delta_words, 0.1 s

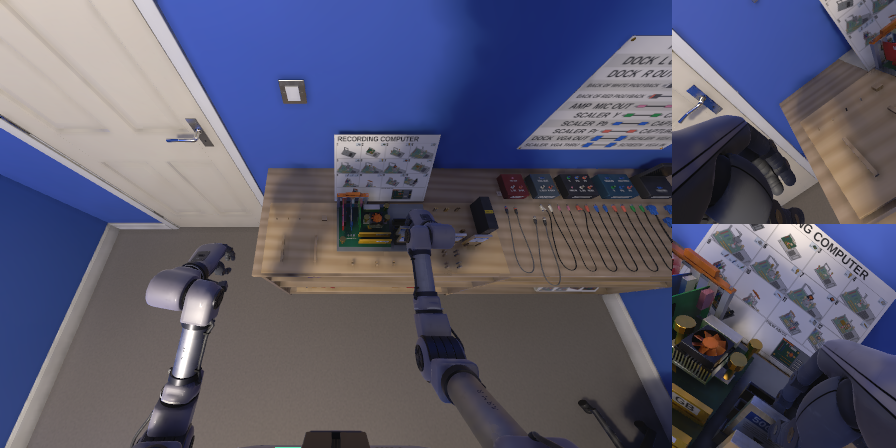R 288 810 352, -2 100 4, 0 -4 100, 3, tips 14 37 124, 21 55 126, 5 55 125, -12 43 56, -28 40 51. L -330 680 173, 0 100 0, 3 0 -100, 21, tips 15 -29 125, 22 -65 125, 5 -64 125, -11 -40 66, -27 -37 59. Base. Head 0 66. Camera 927, 0 91 41, 100 0 0

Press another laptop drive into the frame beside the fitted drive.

R left 2 down 9 near 3 tipaway 0 close 3t508541477i498476488m500480488r500500500l500500500 L right 0 close 1t500500500i500500500m500500500r500500499l500500499
